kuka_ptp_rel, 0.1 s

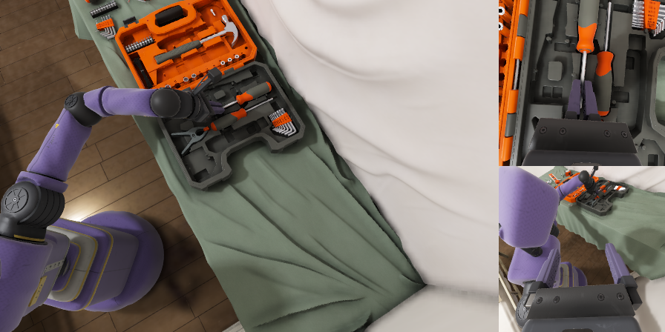R joints 117 40 -15 99 -50 95 8, 273 -95 305, 3 93 -38, 100 -4 -1, 68. L joints 117 92 -82 88 -117 76 39, 403 524 38, 48 45 -75, 69 -73 0, 5. Torso joints 102. Camera 559 186 772, -5 27 -96, 97 26 3

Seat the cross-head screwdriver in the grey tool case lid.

L: PTP_REL {A1 -0.18, A2 0.16, A3 -0.14, A4 0.21, A5 -0.13, A6 -0.37, A7 0.25}
L: GRIP(0.0)
